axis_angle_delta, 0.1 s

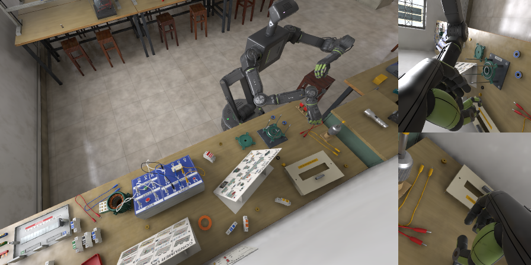R 620 -182 971, 1 1 -100, 97 -24 1, 10, tips 18 29 106, 18 64 108, 7 44 75, -10 41 66, -21 39 60. L 471 21 1147, 47 -35 -81, 59 81 -1, 25, tips 15 -27 124, 21 -67 125, 4 -67 126, -13 -68 122, -27 -70 109. Base. Camera 704 -1171 2018, -42 30 -86, 63 77 -4

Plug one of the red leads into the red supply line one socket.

right position: -0.2 0.1 -5.9; rotation: -0.07 0.16 -0.98 0.3; gripper: 1.0; thumb: 0.0 0.0 0.0; index: 0.0 0.0 0.0; middle: 0.0 0.0 0.0; ring: 0.0 0.0 0.0; little: 0.0 0.0 0.0
left position: 0.0 0.0 0.0; thumb: 0.0 0.1 0.0; index: 0.0 0.0 0.0; middle: 0.0 0.0 0.0; ring: 0.0 0.1 0.0; little: 0.0 0.0 0.0
base: 0.0 0.0 0.0
